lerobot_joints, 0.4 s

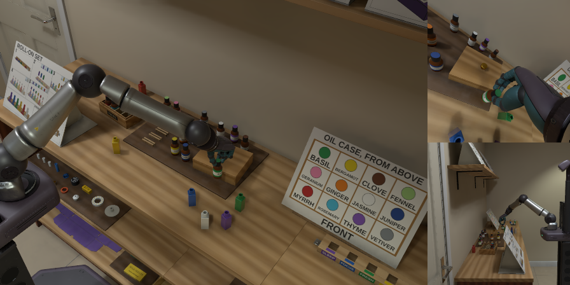R joints 25 55 -43 69 -104 -57 99, 560 -422 145, 0 0 -100, 100 -9 0, 14, tips 15 32 124, 24 60 125, 6 61 126, -10 40 60, -21 39 54. Torso joints 723. Base. Camera -330 -1042 1207, 60 43 -67, 59 -80 2
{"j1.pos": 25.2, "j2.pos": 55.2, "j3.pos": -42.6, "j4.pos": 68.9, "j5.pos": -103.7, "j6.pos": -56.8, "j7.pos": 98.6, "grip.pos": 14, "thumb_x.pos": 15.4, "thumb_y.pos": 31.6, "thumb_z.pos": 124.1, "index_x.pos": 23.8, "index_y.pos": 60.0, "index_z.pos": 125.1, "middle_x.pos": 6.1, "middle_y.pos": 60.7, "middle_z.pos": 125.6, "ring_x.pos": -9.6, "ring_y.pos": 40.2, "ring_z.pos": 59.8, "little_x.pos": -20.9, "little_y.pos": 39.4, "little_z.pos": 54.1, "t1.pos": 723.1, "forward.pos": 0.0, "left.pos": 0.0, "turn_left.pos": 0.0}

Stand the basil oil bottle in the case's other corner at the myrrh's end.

{"j1.pos": 11.9, "j2.pos": 45.7, "j3.pos": -44.9, "j4.pos": 78.9, "j5.pos": -107.7, "j6.pos": -54.6, "j7.pos": 101.3, "grip.pos": 0, "thumb_x.pos": 15.6, "thumb_y.pos": 48.5, "thumb_z.pos": 119.1, "index_x.pos": 22.8, "index_y.pos": 52.6, "index_z.pos": 122.1, "middle_x.pos": 5.5, "middle_y.pos": 51.3, "middle_z.pos": 121.5, "ring_x.pos": -9.6, "ring_y.pos": 41.3, "ring_z.pos": 57.0, "little_x.pos": -21.0, "little_y.pos": 40.4, "little_z.pos": 51.8, "t1.pos": 722.9, "forward.pos": 0.0, "left.pos": 0.2, "turn_left.pos": 0.0}
